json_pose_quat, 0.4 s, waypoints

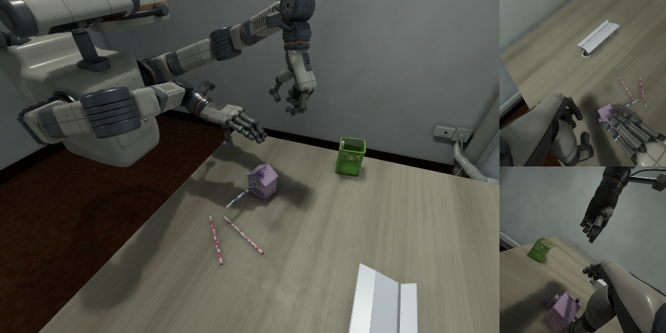R 446 80 161, 47 0 -88, 88 0 47, 96, tips 15 -12 123, 21 105 124, 4 106 125, -12 106 122, -28 104 102. L 534 124 254, -48 -11 -87, -85 27 44, 13, tips 17 -27 106, 18 -67 108, 7 -44 74, -10 -40 66, -21 -39 59. Camera 733 -431 547, -37 68 -64, 90 44 -6
{"right": {"position": [0.446, 0.080, 0.161], "rotation": [0.172, 0.684, 0.687, 0.173], "gripper": 0.096, "thumb": [0.015, -0.012, 0.123], "index": [0.021, 0.105, 0.124], "middle": [0.004, 0.106, 0.125], "ring": [-0.012, 0.106, 0.122], "little": [-0.028, 0.104, 0.102]}, "left": {"position": [0.534, 0.124, 0.254], "rotation": [0.232, 0.592, -0.764, -0.109], "gripper": 0.013, "thumb": [0.017, -0.027, 0.106], "index": [0.018, -0.067, 0.108], "middle": [0.007, -0.044, 0.074], "ring": [-0.010, -0.040, 0.066], "little": [-0.021, -0.039, 0.059]}}

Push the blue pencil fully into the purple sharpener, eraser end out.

{"done": true}
